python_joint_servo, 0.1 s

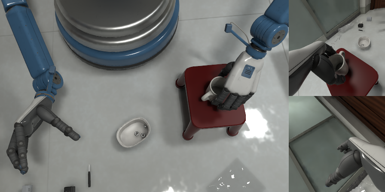R joints -3 17 -22 84 46 39 40, 726 -201 411, 82 57 8, 49 -76 43, 136, tips 21 -16 175, 30 148 177, 6 149 178, -18 150 173, -40 147 146. L joints 44 72 -94 104 26 -12 58, 530 383 248, -6 -19 -98, -94 34 -1, 91, tips 22 -11 177, 30 -123 178, 6 -123 178, -18 -123 173, -39 -127 155. Torso joints 17. Camera 839 87 1155, -32 1 -95, 9 100 -2
right.servo_j([-0.047, 0.301, -0.380, 1.467, 0.802, 0.676, 0.704])
right.gripper.move(0.136)
right.move_thumb(0.021, -0.016, 0.175)
right.move_index(0.030, 0.148, 0.177)
right.move_middle(0.006, 0.149, 0.178)
right.move_ring(-0.018, 0.150, 0.173)
right.move_little(-0.040, 0.147, 0.146)
left.servo_j([0.766, 1.259, -1.648, 1.814, 0.450, -0.201, 1.015])
left.gripper.move(0.091)
left.move_thumb(0.022, -0.011, 0.177)
left.move_index(0.030, -0.123, 0.178)
left.move_middle(0.006, -0.123, 0.178)
left.move_ring(-0.018, -0.123, 0.173)
left.move_little(-0.039, -0.127, 0.155)
torso.move(0.017)

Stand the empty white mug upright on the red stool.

right.move_thumb(0.021, -0.015, 0.175)
left.servo_j([0.825, 1.286, -1.691, 1.843, 0.505, -0.207, 0.977])
left.gripper.move(0.108)
left.move_thumb(0.022, -0.001, 0.177)
left.move_index(0.030, -0.132, 0.178)
left.move_middle(0.006, -0.132, 0.178)
left.move_ring(-0.018, -0.133, 0.173)
left.move_little(-0.039, -0.134, 0.153)
